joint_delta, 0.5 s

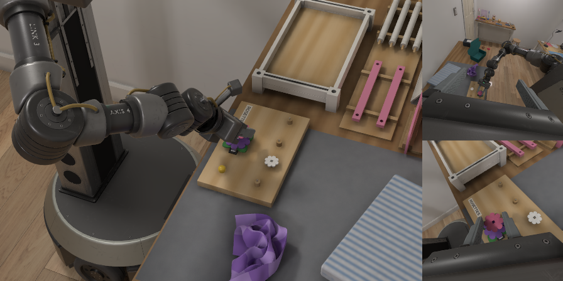R joints 63 54 -96 112 -27 -9 -116, 481 -187 870, 27 63 -73, 92 -39 0, 41. L joints 100 28 -47 105 -66 26 -81, 452 -2 1402, -4 -89 -45, -100 6 -2, 110. Torso joints 792. Camera 888 -1158 1994, -30 60 -74, 92 39 -5

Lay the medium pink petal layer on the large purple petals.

R493510498503506505489489
